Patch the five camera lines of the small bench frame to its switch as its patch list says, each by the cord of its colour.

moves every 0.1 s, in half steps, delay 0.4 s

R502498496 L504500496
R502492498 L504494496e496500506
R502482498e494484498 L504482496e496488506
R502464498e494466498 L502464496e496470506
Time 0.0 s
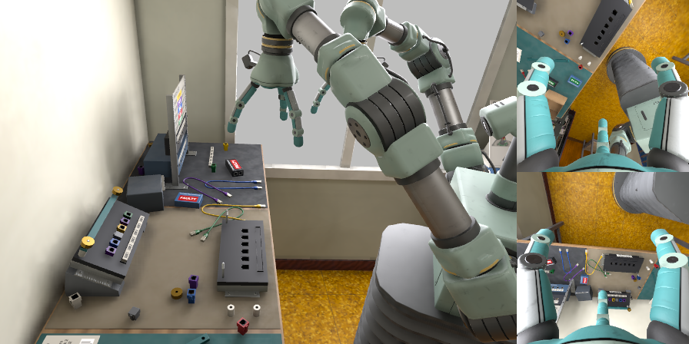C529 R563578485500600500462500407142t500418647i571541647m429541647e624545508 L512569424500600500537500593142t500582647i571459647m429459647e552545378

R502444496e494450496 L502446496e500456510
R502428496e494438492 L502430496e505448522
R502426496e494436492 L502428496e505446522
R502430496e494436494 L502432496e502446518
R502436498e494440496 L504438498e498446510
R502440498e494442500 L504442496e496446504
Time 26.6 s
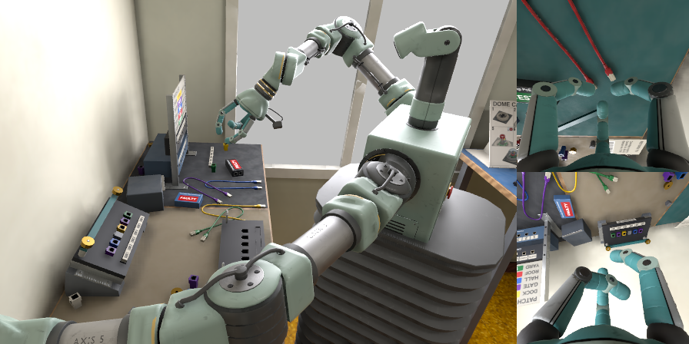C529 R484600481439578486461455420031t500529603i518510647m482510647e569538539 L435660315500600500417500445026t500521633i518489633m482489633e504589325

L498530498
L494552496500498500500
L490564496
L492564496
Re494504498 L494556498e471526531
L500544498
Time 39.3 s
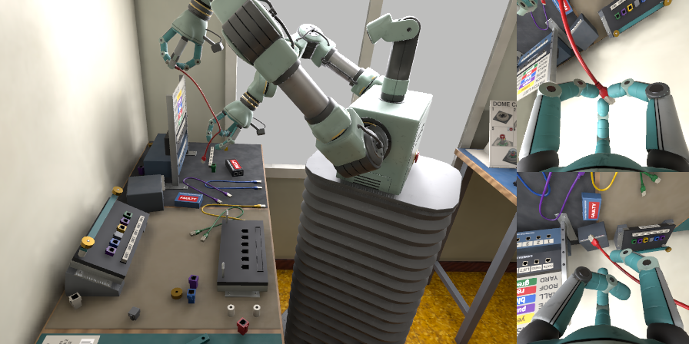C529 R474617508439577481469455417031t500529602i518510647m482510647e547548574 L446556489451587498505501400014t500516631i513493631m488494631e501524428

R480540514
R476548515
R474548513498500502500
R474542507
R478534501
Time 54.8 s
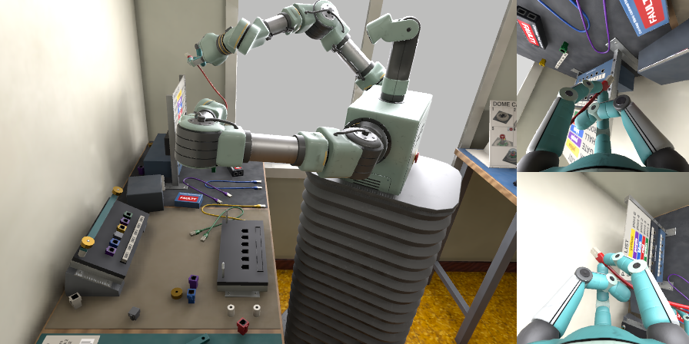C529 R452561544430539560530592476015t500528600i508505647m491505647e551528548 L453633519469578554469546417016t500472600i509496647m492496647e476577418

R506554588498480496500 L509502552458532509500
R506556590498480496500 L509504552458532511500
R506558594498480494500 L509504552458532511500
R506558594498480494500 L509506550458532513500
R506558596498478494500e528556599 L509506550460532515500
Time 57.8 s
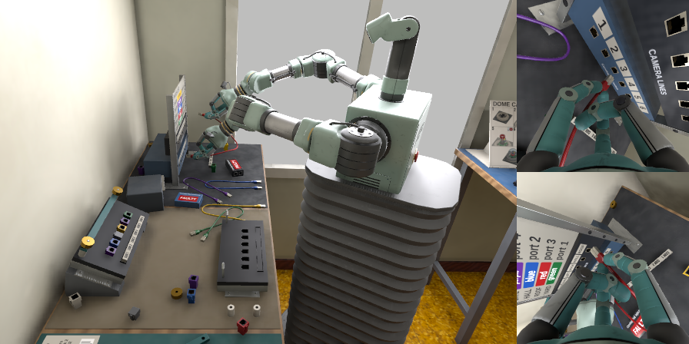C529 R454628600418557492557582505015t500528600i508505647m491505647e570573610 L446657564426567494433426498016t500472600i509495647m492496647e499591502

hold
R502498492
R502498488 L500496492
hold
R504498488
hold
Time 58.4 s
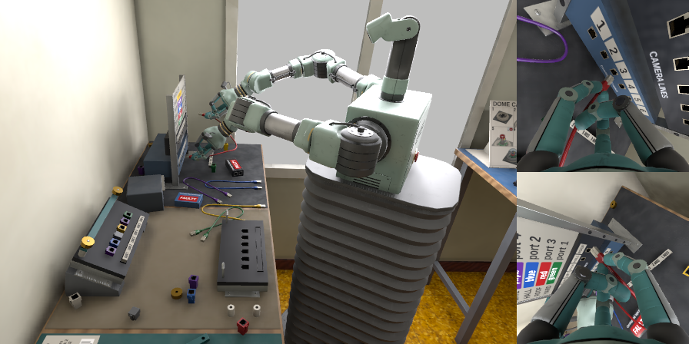C529 R454628600418557492557582505015t500527600i508505647m491505647e570573610 L446658564426567494433426498016t500472600i509495647m492496647e498591502

hold
hold
L500498494500502504500
L500498492498504508500
L496498492498504508500
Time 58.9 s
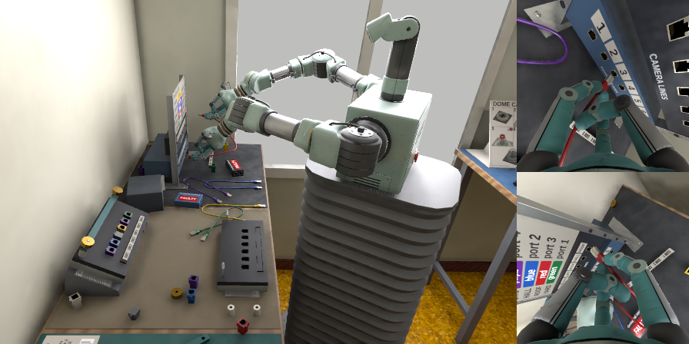C529 R454628599418557492557582505015t500528600i508505647m491505647e570573610 L445658564426567494433426498016t500472600i509495647m492496647e498591502

L494498492498504508500
hold
hold
hold
hold
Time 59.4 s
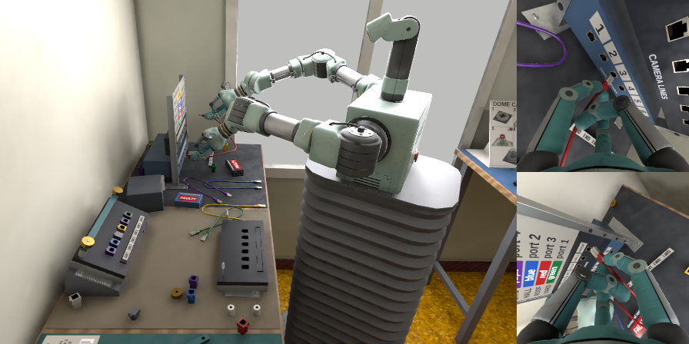C529 R454628599418557492557582505015t500527600i508505647m491505647e570573610 L445658563424565495435424499016t500472600i509495647m492496647e498591501

L498496496
L496496494
L492496494
L492496494
hold
hold
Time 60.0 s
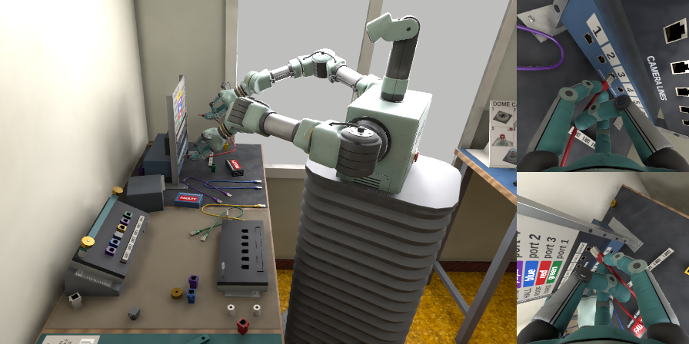C529 R454628599418557492557582505015t500528600i508505647m491505647e570573610 L444658563423563495436423500016t500472600i509495647m492496647e498592501

hold
L496496496500502500500
L492496494
L490494494
hold
Lt500500502
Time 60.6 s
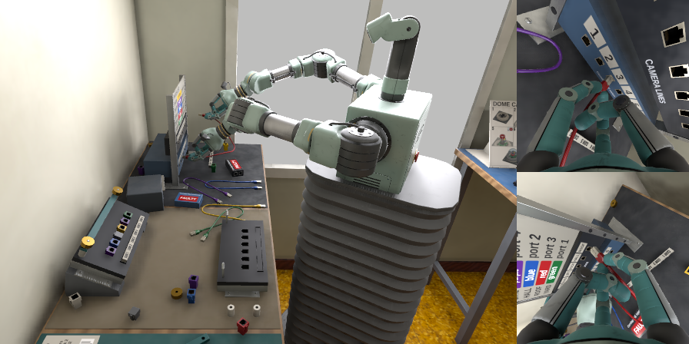C529 R454628599418557492557582505015t500527600i508505647m491505647e570573610 L443658563423564495436423500016t500472600i509495647m492495647e497592501

Lm517502491
Lt500501499
Lm518503491
hold
Lm519503490
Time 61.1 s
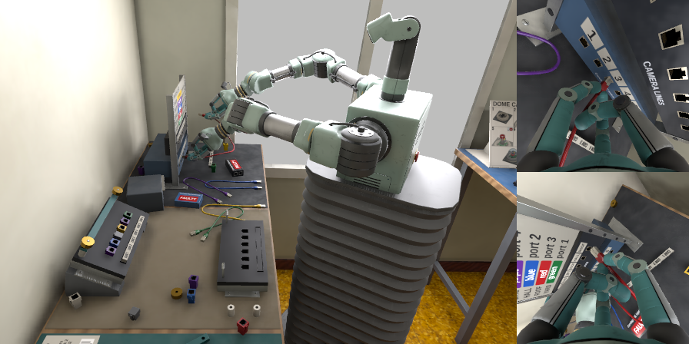C529 R454628599418557492557582505015t500528600i508505647m491505647e570573610 L442658563423564496436423501017t500472601i509494647m492494647e497592501

L494496494500502500500
L492494494500504500500
L490494494
hold
hold
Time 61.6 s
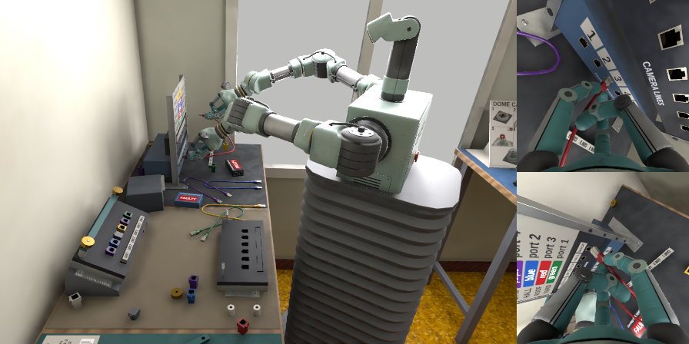C529 R454628599418557492557582505015t500527600i508505647m491505647e570573610 L442657563423564496436423501017t500473600i508493647m491493647e497592501

hold
L490494490500502502500
L488492488500506502500
L486492488
hold
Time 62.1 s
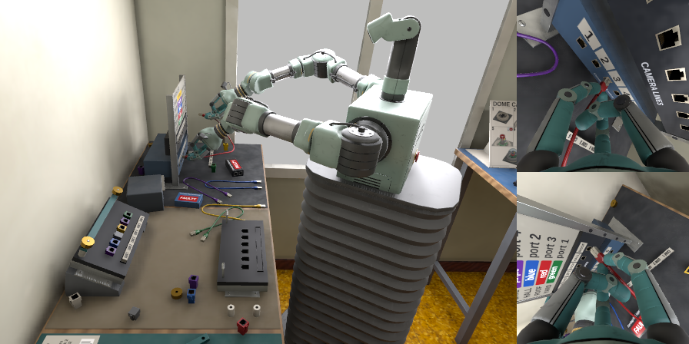C529 R455628599418557492557582505015t500528600i508505647m491505647e570573610 L441657563423564497436424502018t500473600i508492647m491493647e496592500

hold
hold
hold
hold
L502498494
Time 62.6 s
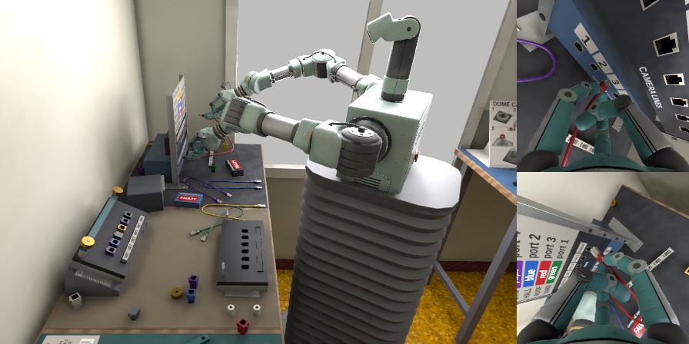C529 R454628599418557492557582505015t500527600i508505647m491505647e570573610 L440657562423564499436423504018t500473600i507492647m490493647e495591498

L506500496
L508500496
hold
hold
hold
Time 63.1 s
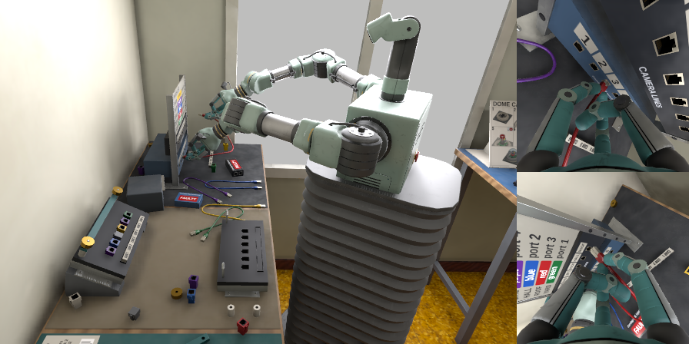C529 R454628599418557492557582505015t500528600i508505647m491505647e570573610 L440657562423564499436423504018t500473600i507492647m490493647e495591498

Li500498498m499498499
Lt500499501i507496500m493496500
Lm493495499
Lt500499502i507495499m494495499
Li508496500m496497500
Li505499501m498499501
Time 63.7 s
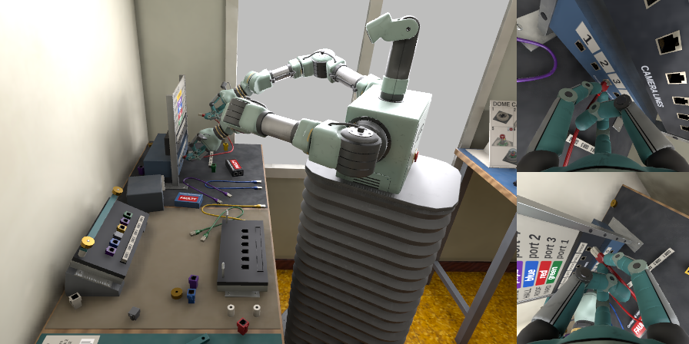C529 R454628599418557492557582505015t500527600i508505647m491505647e570573610 L440657562423564499436423504017t500473600i508493647m490494647e495591498

Lt500501498
Lm500501500
Li500501500
hold
hold
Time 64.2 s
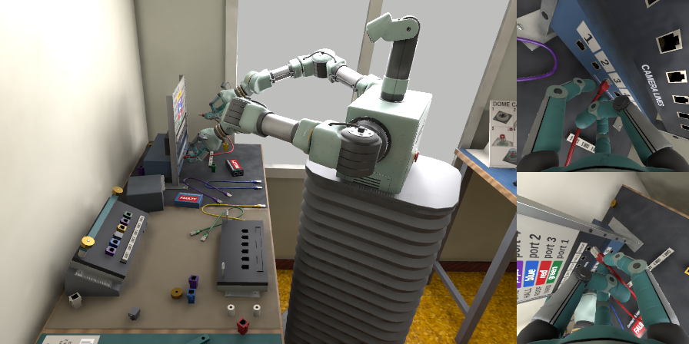C529 R454628599418557492557582505015t500528600i508505647m491505647e570573610 L441657562423564499436423504032t500472602i518488646m482489647e495591498

L516484496t500500501
L532472495t500499501
R506494488502500494500 L552454497t500499502
R508492480502500490500 L568440494
R509490466504500482500 L580428488
R509492456503500476500 L585418478500500498500
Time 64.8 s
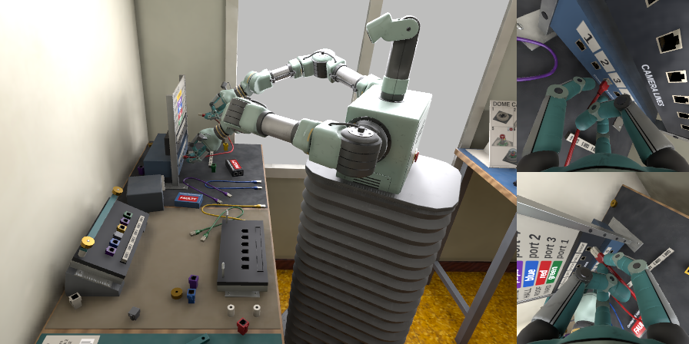C529 R454628599418557492557582505015t500528600i508505647m491505647e570573610 L441657562423564499436423504031t500473600i518489647m482490647e495591498

R503496450503502472500 L585410458500502496500
R493504448503502470500 L583402440500502494500
R479518456503502476500 L580396428502502494500
R467528469502500484500 L580394422502502494500
R460534481502500492500 L580394420502500494500
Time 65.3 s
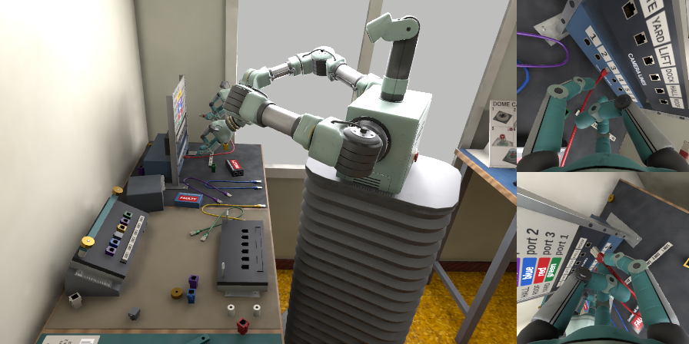C529 R455627596423563493563577506015t500528600i508505647m491505647e568569608 L453647562423564499436423504032t500471602i518489647m482490647e495580497

R458532491 L582394420502500492500
R462522495 L582394420502500492500
R470512495 L580394420502500492500
R482502494500500500500 L576400424502502494500
L570408430502502494500
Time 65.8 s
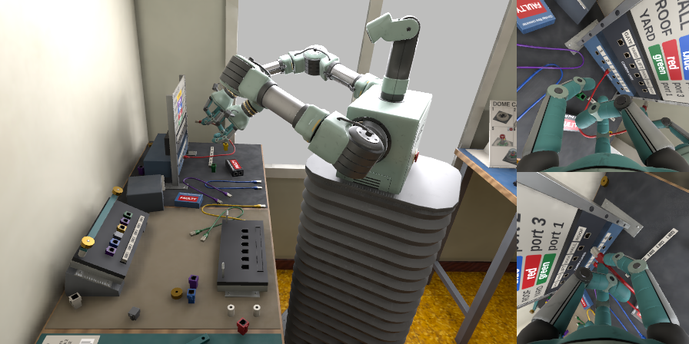C529 R451631589433574494574567506015t500528600i508505647m491505647e559569601 L469628550425566502434425504032t500472602i518489647m482490647e494558488

R498496496 L557426443
L543444457500500496500
L525466473
hold
hold
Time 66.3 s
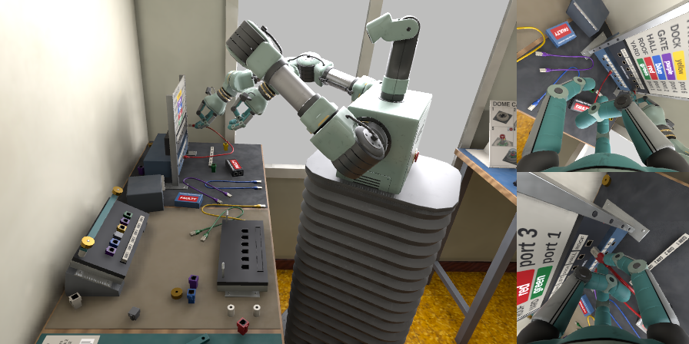C529 R445634588433574494574567506015t500528600i508505647m491505647e554574597 L484609535428569504431428504032t500472602i518489647m482490647e500536476

hold
hold
hold
hold
L502498498
